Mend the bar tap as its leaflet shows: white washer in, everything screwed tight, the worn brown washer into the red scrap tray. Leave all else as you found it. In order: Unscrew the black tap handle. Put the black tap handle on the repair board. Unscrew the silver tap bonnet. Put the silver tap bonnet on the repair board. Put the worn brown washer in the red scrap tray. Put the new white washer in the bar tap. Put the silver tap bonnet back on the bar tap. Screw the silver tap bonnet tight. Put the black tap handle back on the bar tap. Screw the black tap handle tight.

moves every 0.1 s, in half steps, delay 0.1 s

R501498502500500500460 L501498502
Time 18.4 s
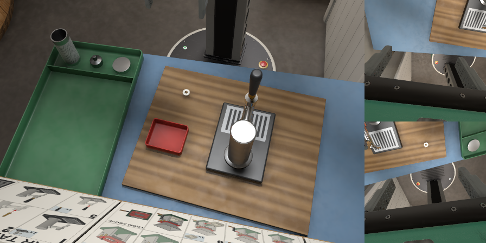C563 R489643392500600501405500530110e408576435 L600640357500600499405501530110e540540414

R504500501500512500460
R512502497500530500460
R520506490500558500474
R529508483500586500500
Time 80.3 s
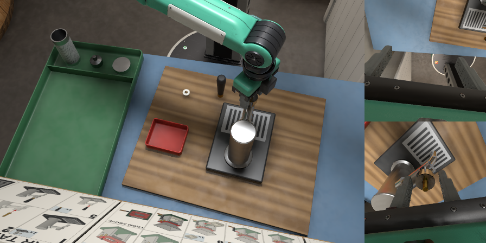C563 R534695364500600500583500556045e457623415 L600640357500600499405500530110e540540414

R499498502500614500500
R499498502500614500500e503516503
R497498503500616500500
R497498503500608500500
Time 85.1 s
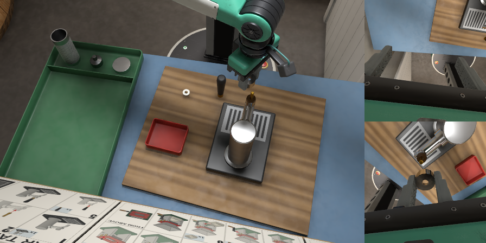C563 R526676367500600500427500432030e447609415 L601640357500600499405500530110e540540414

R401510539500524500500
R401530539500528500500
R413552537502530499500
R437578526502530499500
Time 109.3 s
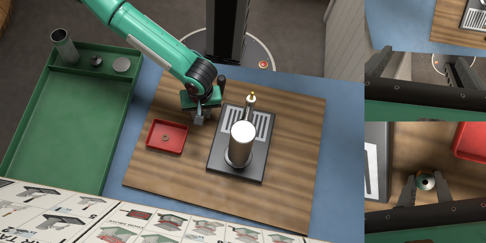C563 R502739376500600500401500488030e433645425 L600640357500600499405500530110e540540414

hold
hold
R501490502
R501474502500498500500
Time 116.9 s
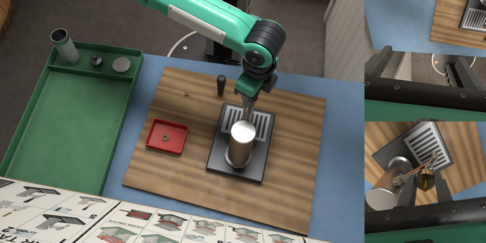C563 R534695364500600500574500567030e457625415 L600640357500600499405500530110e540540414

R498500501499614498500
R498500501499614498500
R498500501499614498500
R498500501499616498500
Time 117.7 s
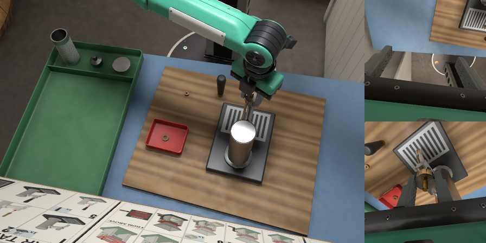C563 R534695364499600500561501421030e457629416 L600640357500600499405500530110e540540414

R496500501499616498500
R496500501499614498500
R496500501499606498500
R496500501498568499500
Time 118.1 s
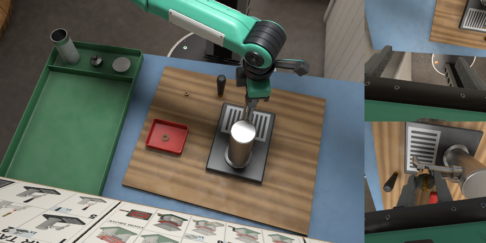C563 R534695364500600501485500401030e457632417 L600640357500600499405500530110e540540414

R496500501498528501500
hold
hold
R496500501498500501515
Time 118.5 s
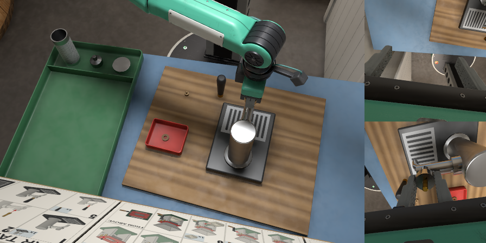C563 R534695364500600500473500404030e457632417 L600640357500600499405500530110e540540414

hold
hold
hold
R499498504500492500500
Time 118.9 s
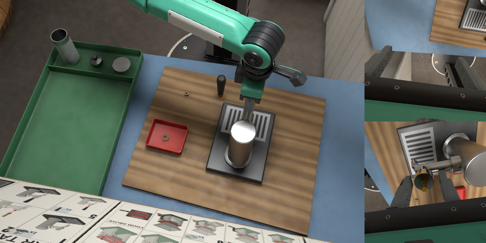C563 R533695364500600500473500404045e457632417 L600640357500600499405500530110e540540414

R499498504500452500500
R499498502500410500500
R499496502500390500500
R499498502500386500500
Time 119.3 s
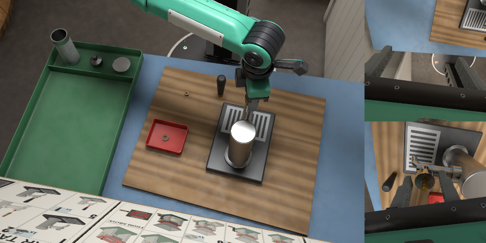C563 R533695364500600500525500403045e457630416 L600640357500600499405500530110e540540414

R499498502500386500500
R499498502498384501500
R499496502498384501500
R499496504500384500500
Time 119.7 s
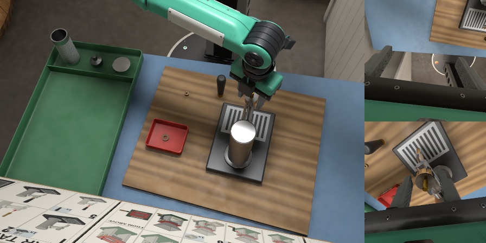C563 R533695364500600500589500454045e457628416 L600640357500600499405500530110e540540414

R499498504500386500500
R499498502500386500500
R499496502500386500500
R499496502500384500500
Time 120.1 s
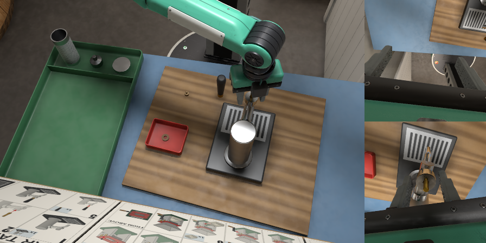C563 R533695364500600500594500534045e457626415 L600640357500600499405500530110e540540414

R499498502500384500500
R499498502500386500500
R501498504499386498500
R501498504499384498500
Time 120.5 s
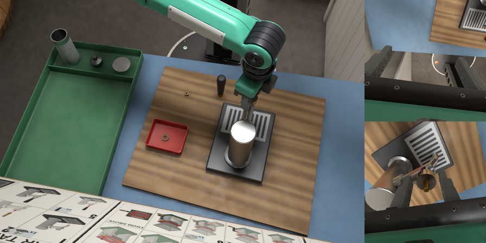C563 R534695364500600500538500592045e457624415 L600640357500600499405500530110e540540414

R499498502498384501500
R497496503498386501500
R499496502500386500500
R499498502500384500500
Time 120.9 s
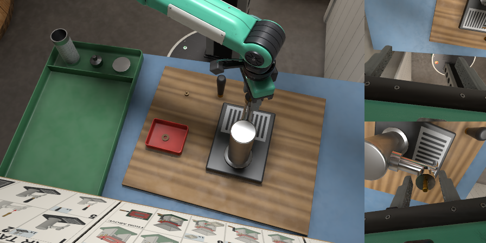C563 R533695364500600500457500590045e457623415 L600640357500600499405500530110e540540414

R499498504500384500500
R499498504500386500500
R499498502498386501500
R499498502498392501500
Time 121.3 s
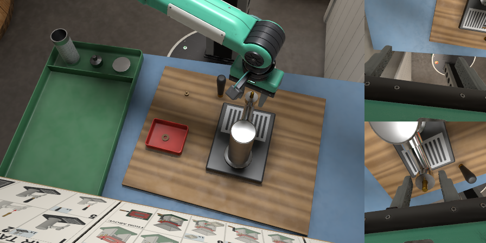C563 R534695364500600500404500529045e457622415 L600640357500600499405500530110e540540414

R497498503500430500500
hold
hold
R499496502500500500460
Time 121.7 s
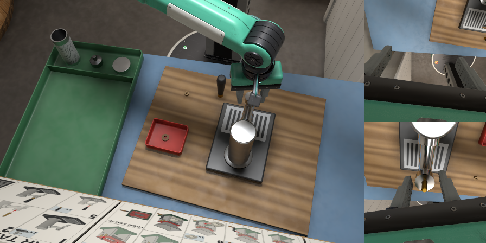C563 R533695364500600500400500498045e457621415 L600640357500600499405500530110e540540414

R499496502500500500460
R499498502500500500460
R497498503498500501490
R497498503498508501490
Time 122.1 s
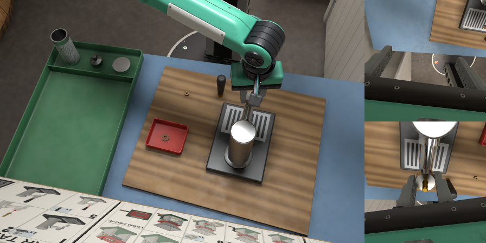C563 R534695364500600500400500498031e457621415 L601640357500600499405500530110e540540414

R499498502500548500490
R499498502500590500500
R499498502500610500500
R499498502502614499500
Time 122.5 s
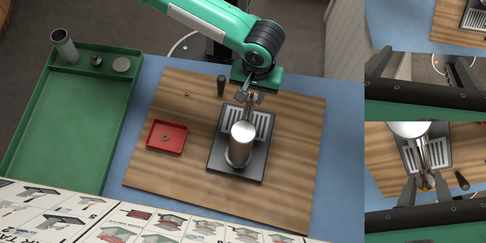C563 R534695364500600500413500549031e457622415 L600640357500600499405500530110e540540414

R499498502502616499500e501514504
R499498502500616500500
R499498502500616500500
R499498502500616500500
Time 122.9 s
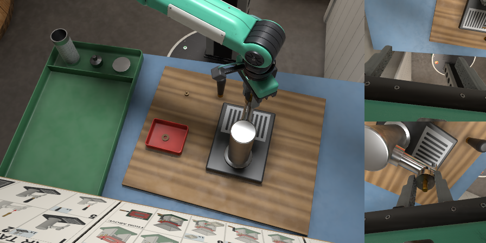C563 R534695364500600500478500598031e457623415 L600640357500600499405500530110e540540414

R499498502500616500500
R499498502499616498500
R499498502499616498500
R498498501499616498500
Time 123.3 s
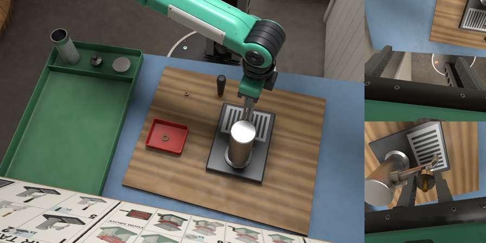C563 R534695364500600500558501582031e457625415 L600640357500600499405500530110e540540414

R498498501499616498500
R498498501499616498500
R498498501499616498500
R498498501499616498500
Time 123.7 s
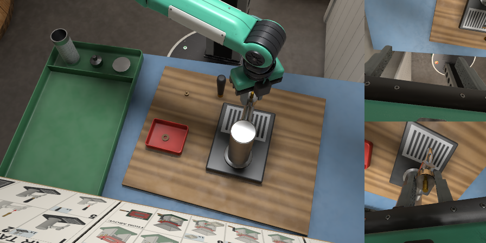C563 R534695364499600500599501512031e457626415 L600640357500600499405500530110e540540414

R498498501499616498500
R498498501499614498500
R496498501499616498500
R496498501499616498500
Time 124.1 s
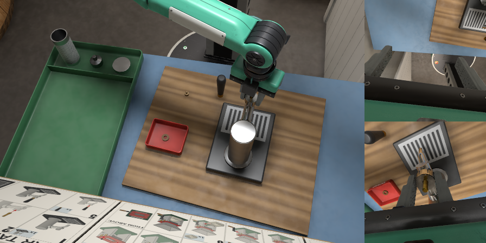C563 R534695364499600500575501434031e457628416 L600640357500600499405500530110e540540414

R496498501499616498500
R496498501498616499500e499520504
R496498501498616499500
R496498501499608498500
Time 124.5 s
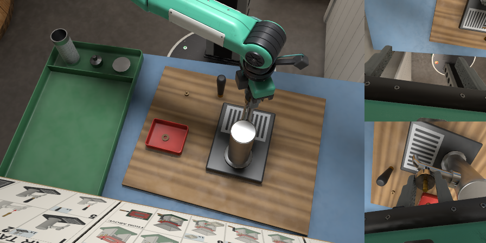C563 R534695364500600500502500400031e457631417 L600640357500600499405500530110e540540414

R496498501500570500500
R496498501498528501500
hold
hold
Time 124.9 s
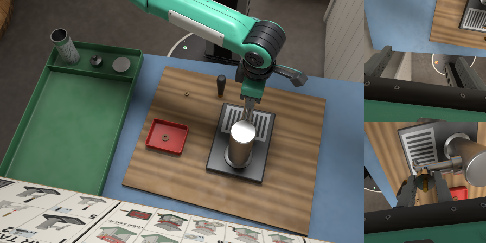C563 R534695364500600500471500404031e457632417 L600640357500600499405500530110e540540414

R496498501500500500514
hold
R497498503
R499498504498498501500
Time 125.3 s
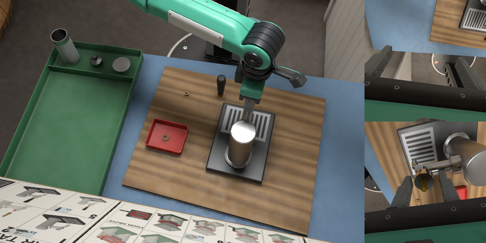C563 R533696364500600500470501405045e457632417 L600640357500600499405500530110e540540414

R499498504498496501500
R499498504500484500500
R499498502500466500500
R499498502500434500500
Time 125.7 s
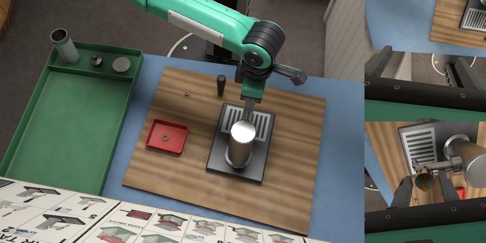C563 R534696364500600500482500402045e457632417 L600640357500600499405500530110e540540414

R499498504500404500500
R499498504498390501500
R501496502498388501500
R499496502500388500500
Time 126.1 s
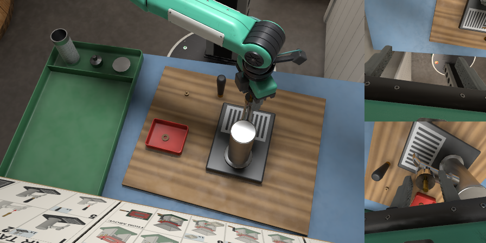C563 R534696364500600500553500415045e457629416 L600640357500600499405500530110e540540414

R499498502500388500500
R499498502500388500500
R499498502500388500500
R499498502498388501500
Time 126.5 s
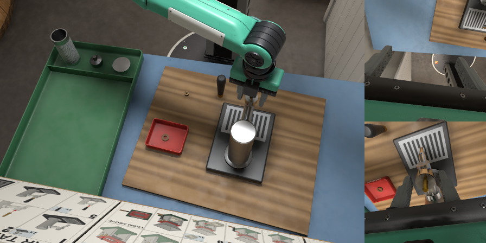C563 R534696364500600500598500480045e457627416 L600640357500600499405500530110e540540414

R499498504498388501500
R499496504500388500500
R499498502500388500500
R499498502500388500500
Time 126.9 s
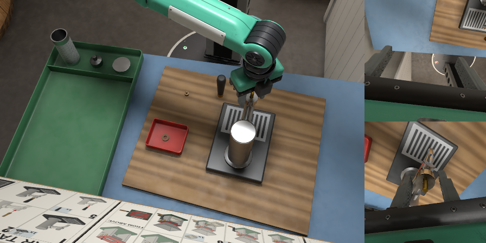C563 R534695364500600500582500557045e457625415 L600640357500600499405500530110e540540414

R499498502500388500500
R499496502500388500500
R499498502500388500500
R499498504500388500500
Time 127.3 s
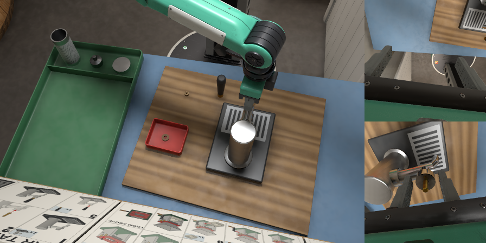C563 R534695364500600500515500599045e457624415 L600640357500600499405500530110e540540414

R499498504500388500500
R499498502500386500500
R499498502500388500500
R499498502500388500500
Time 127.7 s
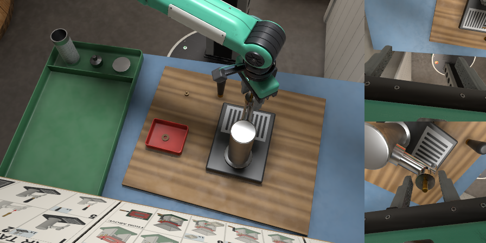C563 R534696364500600500438500578045e457622415 L600640357500600499405500530110e540540414

R499498502500396500500
R499498502500432500500
hold
hold
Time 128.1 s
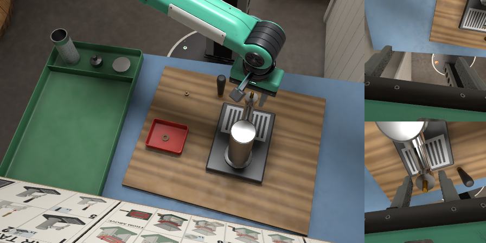C563 R534696364500600500408500539045e457622415 L600640357500600499405500530110e540540414

R499496504500500500460
R499496504500500500460
R499498502499500498466
hold
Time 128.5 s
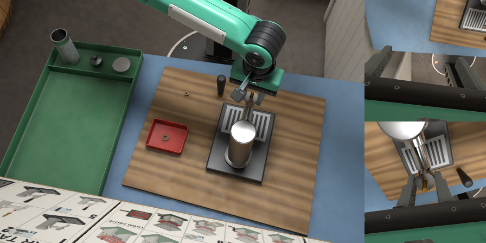C563 R534696364500600500408500539031e457622415 L600640357500600499405500530110e540540414

R499498502500508500500
R499498502500548500500
R499498502500590500500
R499498502500610500500
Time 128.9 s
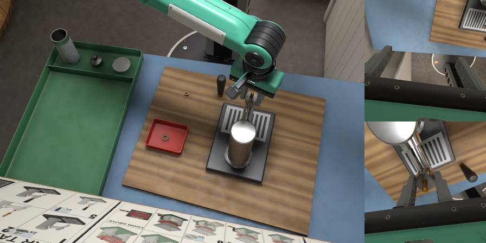C563 R534696364500600500425500566031e457622415 L600640357500600499405500530110e540540414

R499498502500614500500
R499498502500616500500e502512501
R499498502500616500500
R499498502500616500500
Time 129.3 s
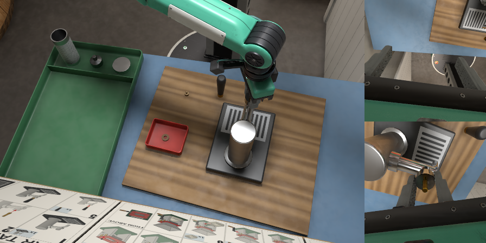C563 R534696364500600500499500600031e457624415 L600640357500600499405500530110e540540414

R499498502500616500500
R499498502500616500500
R499498502500616500500
R499498502499616498500
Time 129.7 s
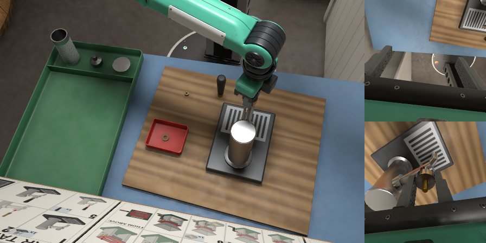C563 R534696364500600500573500568031e457625415 L600640357500600499405500530110e540540414

R499498502499616498500
R499498502500616500500e505516503
R499498502500616500500
R499498502499616498500
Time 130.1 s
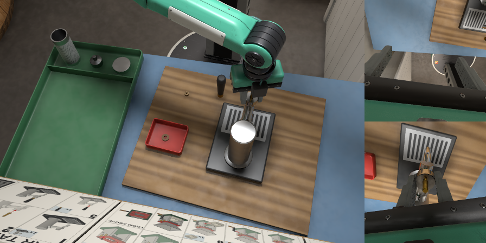C563 R534696364499600500600500491031e457627416 L600640357500600499405500530110e540540414

R499498502499616498500
R499498502499614498500
R499498502499614498500
R499498502499616498500
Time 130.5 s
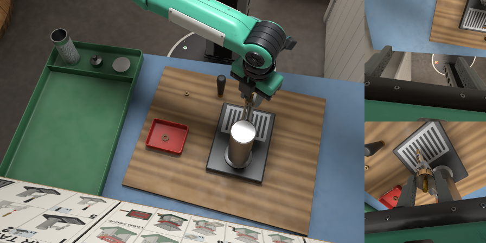C563 R534696364499600500560500420031e457629416 L600640357500600499405500530110e540540414

R499498502499616498500
R499498502499616498500
R499498502499608498500
R499498502499570498500
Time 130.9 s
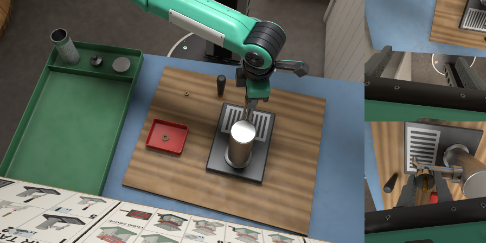C563 R534696364500600500483500401031e457631417 L600640357500600499405500530110e540540414

hold
hold
hold
R499498502500500500514
hold
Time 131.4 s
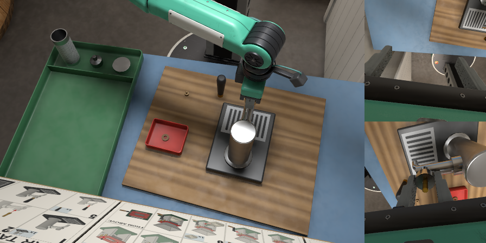C563 R534696364500600500471500404031e457632417 L600640357500600499405500530110e540540414

hold
hold
R499498502498476501500
R499498502498436501500
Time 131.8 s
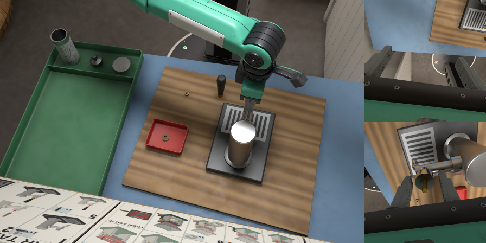C563 R534696364500600500473500404045e457631417 L600640357500600499405500530110e540540414

R499498504500406500500
R499496504500394500500
R499496502500394500500
R499498502500394500500
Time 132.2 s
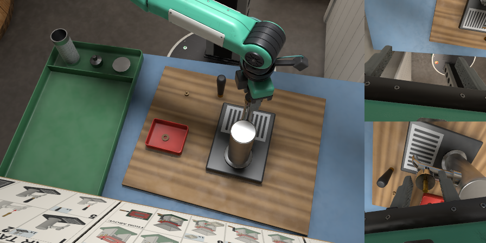C563 R534696364500600500538500408045e457629416 L600640357500600499405500530110e540540414

R499498502500392500500
R499498502500392500500
R499498502498392501500
R499498502498394499500
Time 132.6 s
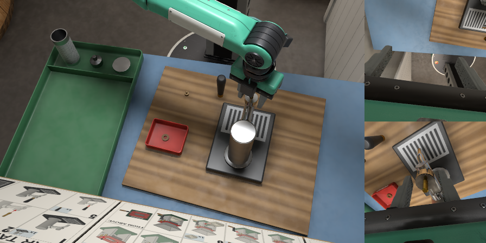C563 R534696364499600500592501461045e457627416 L600640357500600499405500530110e540540414

R499496502500394500500
R499496502500394500500
R499498504500392500500
R499498504500392500500
